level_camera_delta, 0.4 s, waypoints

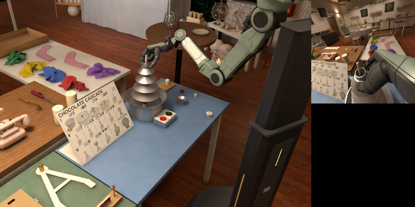R -34 766 1539, -41 72 -56, -80 1 60, 27, tips 19 23 149, 20 86 150, 8 54 76, -13 52 68. Base. Camera 1113, 2 56 83, 100 -3 0

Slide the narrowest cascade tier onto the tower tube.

R500501500500500500511t500492500i500509500m500500503r500499503 B500500500
